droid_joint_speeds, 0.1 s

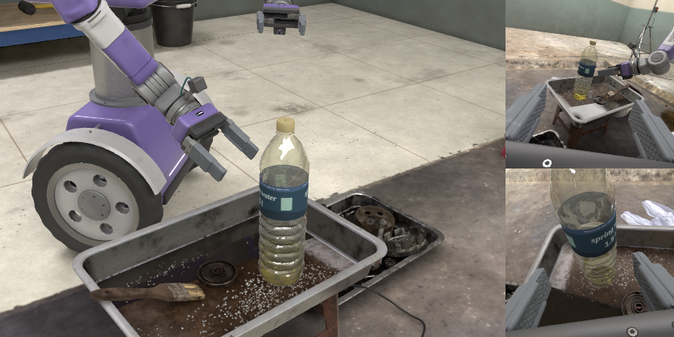R joints 79 84 23 103 -34 -58 136, 401 -425 429, 80 -32 -50, -37 -93 -1, 94. L joints 54 84 24 93 38 52 21, 403 73 557, 20 -98 -7, -98 -20 4, 94. Torso joints 20. Camera 618 -1321 907, -18 86 -47, 98 21 1

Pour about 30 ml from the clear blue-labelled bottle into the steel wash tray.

[-0.01, 0.02, 0.00, -0.03, 0.00, 0.01, 0.00, 0.00, 0.00, 0.00, 0.00, 0.00, 0.00, 0.00, 0.00, 0.00, 0.000]
